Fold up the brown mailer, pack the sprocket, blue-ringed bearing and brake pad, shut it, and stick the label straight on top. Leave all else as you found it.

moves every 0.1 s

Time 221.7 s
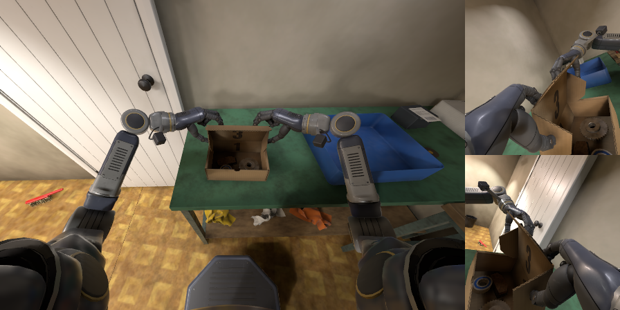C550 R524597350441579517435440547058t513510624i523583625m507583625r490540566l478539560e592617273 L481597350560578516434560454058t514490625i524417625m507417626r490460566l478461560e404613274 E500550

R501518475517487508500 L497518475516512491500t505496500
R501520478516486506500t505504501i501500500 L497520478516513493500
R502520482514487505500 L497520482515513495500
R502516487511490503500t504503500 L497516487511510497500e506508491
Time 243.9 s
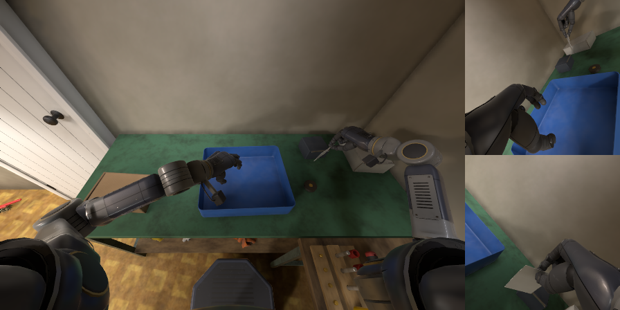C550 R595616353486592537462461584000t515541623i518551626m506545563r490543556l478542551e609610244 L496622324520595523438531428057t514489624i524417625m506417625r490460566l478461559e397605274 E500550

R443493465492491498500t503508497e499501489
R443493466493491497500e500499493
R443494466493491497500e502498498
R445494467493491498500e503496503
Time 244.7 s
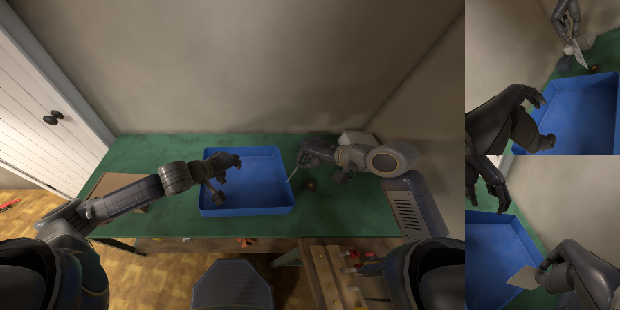C550 R557612329488598518443479579000t516541623i518551626m506545563r490543556l478542551e611609243 L497622324520595523438531428057t514489624i524417625m506417625r490460566l478461559e397605274 E500550

R496499497499499500500
hold
hold
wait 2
B500502500
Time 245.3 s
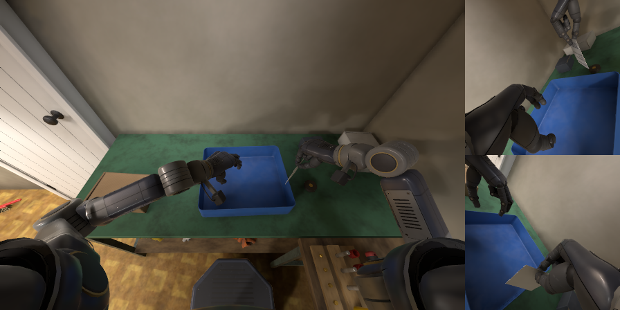C550 R557612328488598517442479579000t516541623i518551626m506545563r490543556l478542551e611609243 L496622324520595523438531428057t514489624i524417625m506417625r490460566l478461559e397605274 E500550

B499508500
B499516500
B498524500
Rt504508498 B498532500
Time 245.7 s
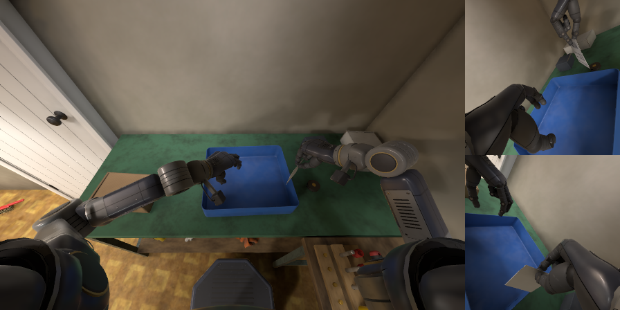C550 R556612328487598517443479579000t516541623i518551626m506545563r490543556l478542551e609609244 L496622324520595523438531428057t514489624i524417625m506417625r490460566l478461559e395605274 E500550

B497540500
B497546500
B496552500
B496557500
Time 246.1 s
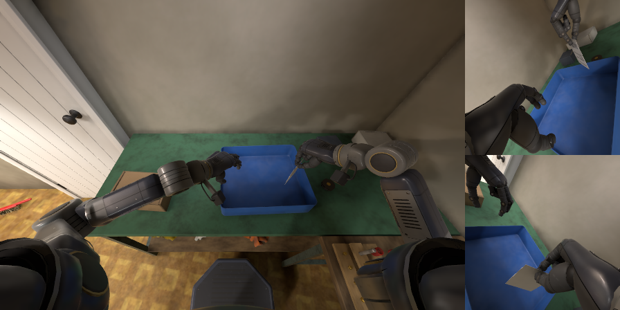C550 R556612328488598517442479579000t516541624i518551626m506545563r490543556l478542551e610609244 L496622324520595523438531428057t514489624i524417625m506417625r490460566l478461559e396605274 E500550

B496562500
B495565500
B495567500
B495569500
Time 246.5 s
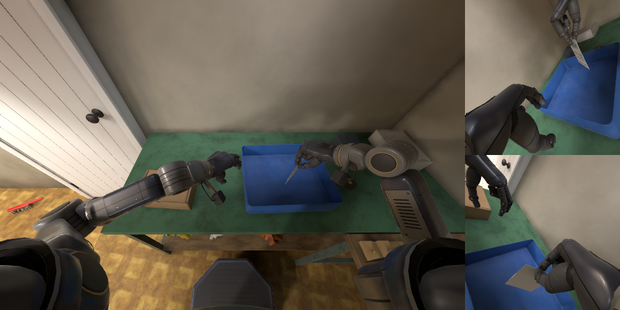C550 R556612328488598517442479579000t516541624i518551626m506545563r490543556l478542551e611609243 L496622324520595523438531428057t514489624i524417625m506417625r490460566l478461559e397605274 E500550

B495569499
B495569499
B495567500
B495565500
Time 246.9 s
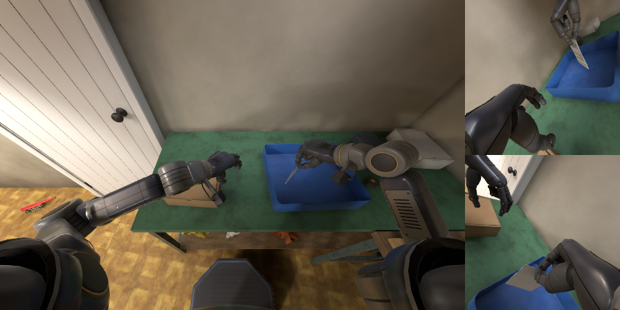C550 R557612328488598517442479579000t516541624i518551626m506545563r490543556l478542551e611609244 L497622324520595523438531428057t514489624i524417625m506417625r490460566l478461559e397605274 E500550

B496561500
B496557500
B496551500
B497545500
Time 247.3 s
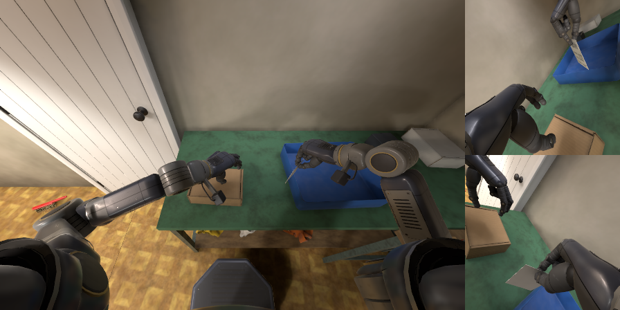C550 R557612328488598517442479579000t516541624i518551626m506545563r490543556l478542551e612609243 L497622324520595523438531428057t514489624i524417625m506417625r490460566l478461559e398605274 E500550

B497539500
B498532500
B498524500
B499516500
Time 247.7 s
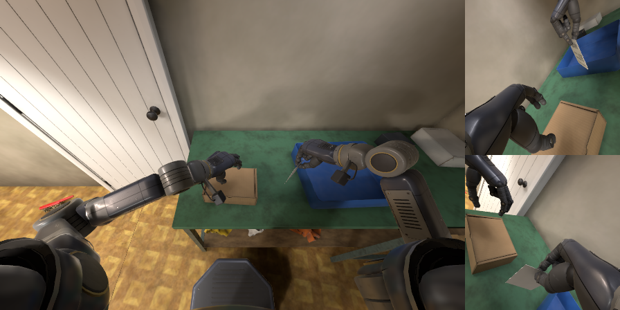C550 R557612329488598517442479579000t516541624i518551626m506545563r490543556l478542551e612609244 L497622324520595523438531428057t514489624i524417625m506417625r490460566l478461559e398605274 E500550

hold
hold
hold
hold
